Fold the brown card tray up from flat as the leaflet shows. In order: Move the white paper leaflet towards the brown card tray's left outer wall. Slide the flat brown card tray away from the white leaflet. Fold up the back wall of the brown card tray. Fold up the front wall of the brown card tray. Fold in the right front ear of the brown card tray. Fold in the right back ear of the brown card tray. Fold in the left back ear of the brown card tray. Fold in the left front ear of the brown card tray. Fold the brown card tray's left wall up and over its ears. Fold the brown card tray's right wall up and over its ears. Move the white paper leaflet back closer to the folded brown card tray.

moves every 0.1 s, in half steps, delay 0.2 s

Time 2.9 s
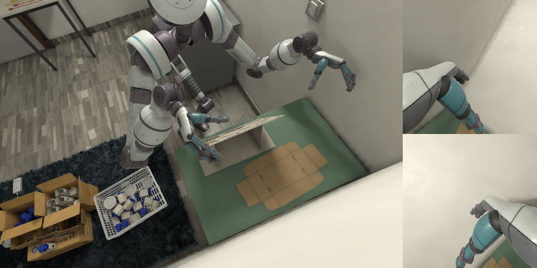C562 R503651327594520474475496403119t521487652i530630654m506630655e396734345 L624681399483538409408526528119t521513652i530370654m506370654e573763512

hold
R500496500e510504503 L500496500
R500486500e531512509 L500486500e502486504
R499474502e546510515 L500474500e504474505
R499464502e549500518 L500462503e502462507
R499454502e549488518 L499454502e504454505
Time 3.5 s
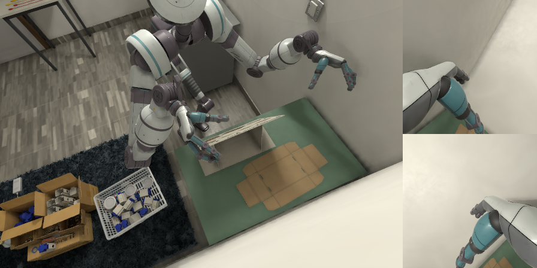C562 R503649327595520475475496403119t521487652i530630654m506630655e399735346 L624679399483538409408526528119t521513652i530370654m506370654e573762512

R500444500498500499500e553476513 L499444502498500499500e508448503
R502444501e551472509 L500444500e507450500
R502452501e540470510 L500452500e504454501
R500456500e529470512 L500456500e502456501
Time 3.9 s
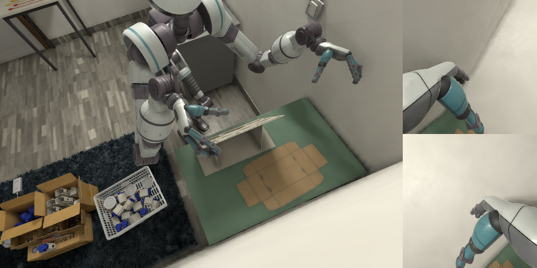C562 R503638327595520475475496403119t521487652i530630654m506630655e410733349 L624668399484537409408527527119t521513652i530370654m506370654e574753513

R498458499e522472514 L500460500e499458502
R497458500e522470514 L500458500e499456502
R499456502e525468514 L500454500e499454502
R502454501e525466514 L500452500e499452502
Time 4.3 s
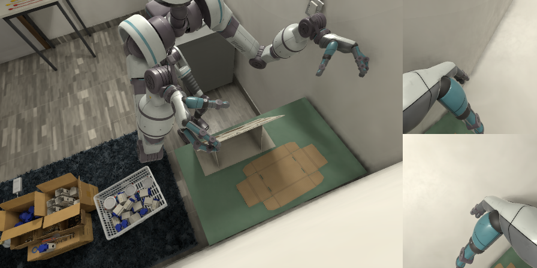C562 R503628327595520475475496403119t521487652i530630654m506630655e417726351 L624659399484537409408527527119t521513652i530370654m506370654e575743513

R502454501e525466517 L499454502e498452503
R500456500498502499500e521466519 L499456502e496454505
R499456502e520468520 L500456500e495454504
R499458502e519468522 L500458500e494454505
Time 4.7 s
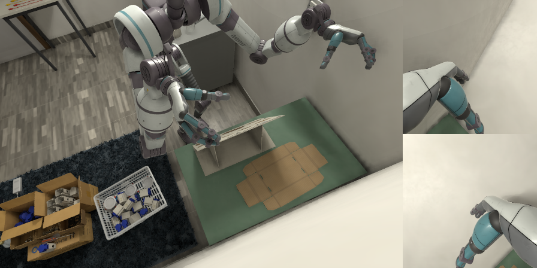C562 R503618328595520475475496403119t521487652i530630654m506630655e423719354 L624648399484537408408527527119t521513652i530370654m506370654e575733514

R500458500e520466523 L500458500e491454506
R500460500e519468527 L500460500e490454507
R500460500e521468531 L500460500e488452509
R501464498e525470537 L500466500e486454509
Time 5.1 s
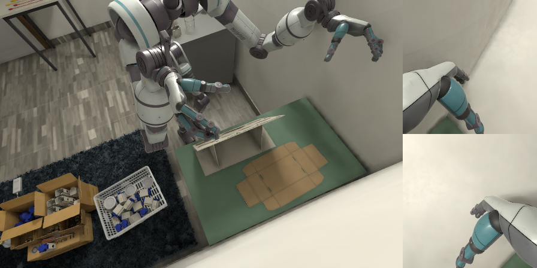C562 R503609328595519474474495403119t521487652i530630654m506630655e427712359 L624639399484537408408527527119t521513652i530370654m506370654e573722514

R501472498502500501500e523478545 L500474500e482458511
R504488498e522488547 L501490498e480468513
R502500497e524500538 L502502497502500501500e487484508
R505508496502500501500e520508520 L502510497
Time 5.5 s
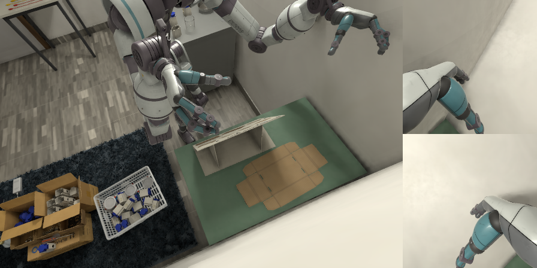C562 R503602328595520475475496403119t521487652i530630654m506630655e432706366 L624632399484537408408527527119t521513652i530370654m506370654e570713516

R502502497e513500502 L501502498
hold
hold
R463522499505494504500t500501500i500499500m500499500
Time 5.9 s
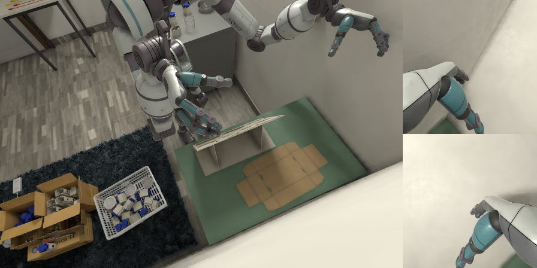C562 R504604327595521475475496403119t521487652i530630654m506630655e435707372 L624634398483537409408526528119t521513652i530370654m506370654e568711517

R428550495510488507500t500504501i500496501m500496500
R412566491512484507500t500507501i500493501m500493500
R413566492512484507500t500509501i500491501m500490500
R420570497513484510500t500510500i500490500m500489500
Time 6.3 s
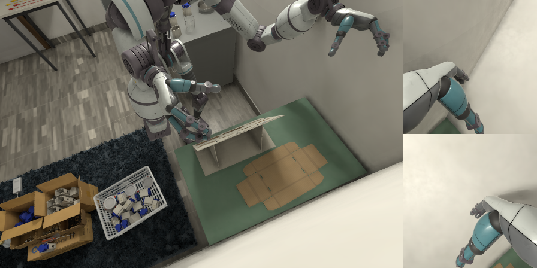C562 R494611327595524481480500402118t521489653i530627654m506628654e429710374 L624634399483537409408526528119t521513652i530370654m506370654e569711517

R427574500513482510500t500510500i500490500m500489500
R430578502514482511500t500510500i500490500m500490500
R432580501514480511500t500511500i500490500m500490500
R435584503514480511500t500511500i500490500m500489500e408524541
